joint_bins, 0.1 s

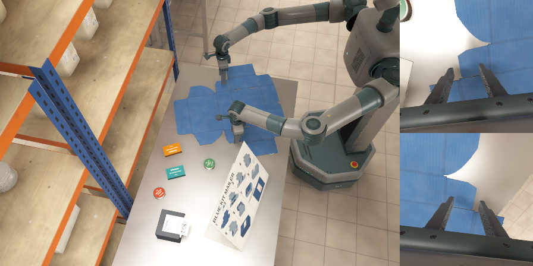R joints 73 21 -66 62 -109 96 -144, 759 -173 49, -1 5 -100, 2 -100 -5, 60. L joints 86 28 -95 66 -87 80 -140, 749 216 46, 0 -6 -100, 3 -100 6, 60. Torso joints 690. Base. Camera 959 1126 1626, -2 -52 -86, -99 11 -5

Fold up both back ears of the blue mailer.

128 128 128 128 128 128 128 120 128 128 128 128 128 128 128 120 128 128 128 128
